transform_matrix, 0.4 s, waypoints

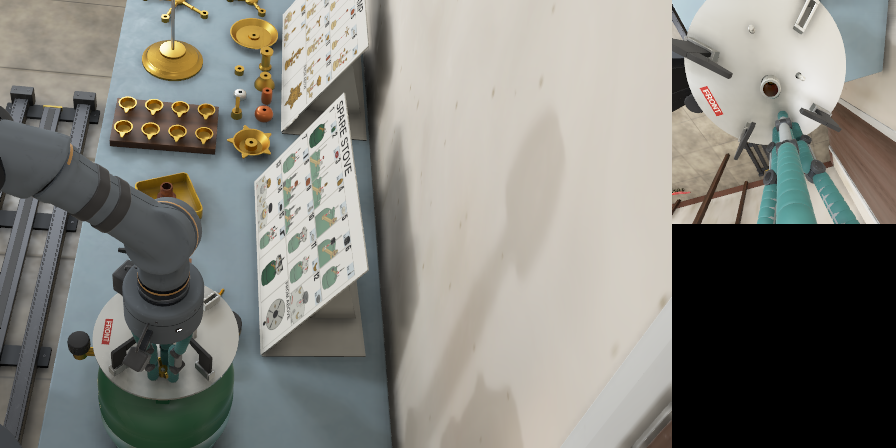R 507 -121 274, 0 0 -100, 90 45 0, 16. Camera 568 -783 1391, 13 64 -76, 99 -3 15
matrix: -0.445 0.895 0.002 0.507 0.895 0.445 0.000 -0.121 -0.001 0.002 -1.000 0.274; gripper: 0.016

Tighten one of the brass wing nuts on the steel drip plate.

matrix: 0.275 0.961 0.009 0.508 0.961 -0.275 0.004 -0.122 0.007 0.008 -1.000 0.275; gripper: 0.009
